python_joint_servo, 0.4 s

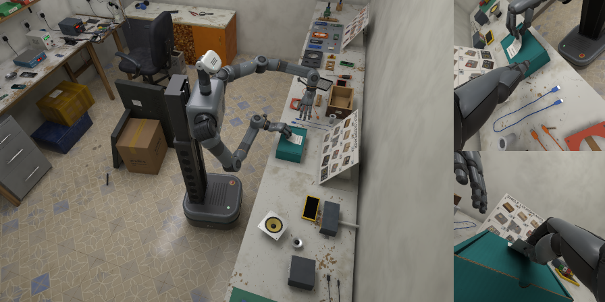R joints 26 7 -68 90 -55 -88 94, 533 74 920, 68 -9 -72, 69 -25 68, 0, tips 17 44 122, 24 54 124, 6 56 122, -13 49 119. L joints 76 58 -85 47 -57 80 81, 637 310 951, 5 29 -96, 14 95 29, 29, tips 58 -103 74, 33 -143 96, 6 -153 101, -22 -145 97. Torso joints 658. Base. Camera 391 -1237 2260, -13 64 -76, 99 14 -5
right.servo_j([0.450, 0.118, -1.185, 1.567, -0.952, -1.531, 1.642])
right.gripper.move(0.000)
right.move_thumb(0.017, 0.044, 0.122)
right.move_index(0.024, 0.054, 0.124)
right.move_middle(0.006, 0.056, 0.122)
right.move_ring(-0.013, 0.049, 0.119)
left.servo_j([1.319, 1.015, -1.484, 0.822, -1.000, 1.400, 1.405])
left.gripper.move(0.029)
left.move_thumb(0.058, -0.103, 0.074)
left.move_index(0.033, -0.143, 0.096)
left.move_middle(0.006, -0.153, 0.101)
left.move_ring(-0.022, -0.145, 0.097)
torso.move(0.658)
base.move(0.000, 0.000, 0.000)

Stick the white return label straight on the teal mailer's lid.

right.servo_j([0.449, 0.119, -1.184, 1.568, -0.952, -1.531, 1.641])
right.move_thumb(0.024, 0.071, 0.107)
right.move_index(0.022, 0.033, 0.112)
right.move_middle(0.006, 0.047, 0.117)
right.move_ring(-0.013, 0.049, 0.118)
left.servo_j([1.319, 1.040, -1.480, 0.973, -1.024, 1.334, 1.525])
left.gripper.move(0.028)
left.move_index(0.034, -0.143, 0.096)
left.move_ring(-0.022, -0.145, 0.096)
